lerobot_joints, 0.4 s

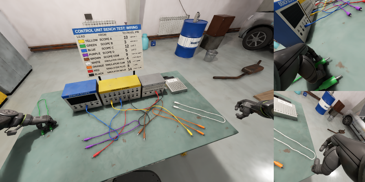R joints 111 110 -111 124 58 -65 51, 382 -488 188, 2 5 -100, 87 -50 0, 13, tips 14 21 90, 14 58 92, 6 36 62, -8 34 55, -18 33 50. L joints 59 74 -100 49 154 -68 -97, 386 539 2, -17 -15 -97, -65 76 0, 0, tips 15 -30 89, 16 -47 91, 5 -37 57, -8 -34 52, -17 -33 47. Torso joints 731. Base. Head 0 46. Camera 132 0 603, 69 0 -72, 0 -100 0
{"right_j1.pos": 110.8, "right_j2.pos": 110.3, "right_j3.pos": -111.0, "right_j4.pos": 124.3, "right_j5.pos": 57.7, "right_j6.pos": -65.5, "right_j7.pos": 51.1, "right_grip.pos": 16, "right_thumb_x.pos": 14.0, "right_thumb_y.pos": 21.2, "right_thumb_z.pos": 90.2, "right_index_x.pos": 14.1, "right_index_y.pos": 57.9, "right_index_z.pos": 91.5, "right_middle_x.pos": 5.5, "right_middle_y.pos": 36.3, "right_middle_z.pos": 62.0, "right_ring_x.pos": -8.2, "right_ring_y.pos": 33.8, "right_ring_z.pos": 55.5, "right_little_x.pos": -17.9, "right_little_y.pos": 32.9, "right_little_z.pos": 50.1, "left_j1.pos": 59.2, "left_j2.pos": 73.8, "left_j3.pos": -99.7, "left_j4.pos": 49.1, "left_j5.pos": 154.1, "left_j6.pos": -67.7, "left_j7.pos": -97.4, "left_grip.pos": 0, "left_thumb_x.pos": 14.9, "left_thumb_y.pos": -29.7, "left_thumb_z.pos": 89.1, "left_index_x.pos": 15.7, "left_index_y.pos": -47.5, "left_index_z.pos": 90.7, "left_middle_x.pos": 5.4, "left_middle_y.pos": -36.6, "left_middle_z.pos": 57.4, "left_ring_x.pos": -8.3, "left_ring_y.pos": -33.9, "left_ring_z.pos": 52.0, "left_little_x.pos": -17.3, "left_little_y.pos": -32.9, "left_little_z.pos": 47.2, "t1.pos": 731.4, "forward.pos": 0.0, "left.pos": 0.0, "turn_left.pos": 0.0, "pan.pos": 0.0, "tilt.pos": 46.0}

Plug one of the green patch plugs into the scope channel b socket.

{"right_j1.pos": 110.8, "right_j2.pos": 110.3, "right_j3.pos": -111.0, "right_j4.pos": 124.3, "right_j5.pos": 57.7, "right_j6.pos": -65.4, "right_j7.pos": 51.0, "right_grip.pos": 16, "right_thumb_x.pos": 14.1, "right_thumb_y.pos": 21.1, "right_thumb_z.pos": 90.2, "right_index_x.pos": 14.1, "right_index_y.pos": 58.3, "right_index_z.pos": 91.3, "right_middle_x.pos": 5.5, "right_middle_y.pos": 36.1, "right_middle_z.pos": 61.3, "right_ring_x.pos": -8.3, "right_ring_y.pos": 33.9, "right_ring_z.pos": 54.7, "right_little_x.pos": -17.5, "right_little_y.pos": 33.0, "right_little_z.pos": 49.4, "left_j1.pos": 60.0, "left_j2.pos": 74.7, "left_j3.pos": -99.6, "left_j4.pos": 50.2, "left_j5.pos": 153.3, "left_j6.pos": -67.8, "left_j7.pos": -96.6, "left_grip.pos": 0, "left_thumb_x.pos": 17.8, "left_thumb_y.pos": -49.4, "left_thumb_z.pos": 76.7, "left_index_x.pos": 19.6, "left_index_y.pos": -28.6, "left_index_z.pos": 77.1, "left_middle_x.pos": 5.4, "left_middle_y.pos": -36.6, "left_middle_z.pos": 54.1, "left_ring_x.pos": -8.2, "left_ring_y.pos": -33.8, "left_ring_z.pos": 49.1, "left_little_x.pos": -17.3, "left_little_y.pos": -32.9, "left_little_z.pos": 45.2, "t1.pos": 731.4, "forward.pos": 0.0, "left.pos": 0.0, "turn_left.pos": 0.0, "pan.pos": -0.1, "tilt.pos": 46.0}
